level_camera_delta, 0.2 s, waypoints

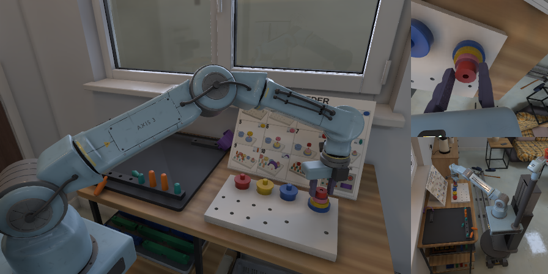R 318 454 580, 0 100 1, 99 0 10, 39. Base. Camera 532, -1 44 90, 100 3 0

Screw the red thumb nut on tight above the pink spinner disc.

R497500508500445500500 B500500500
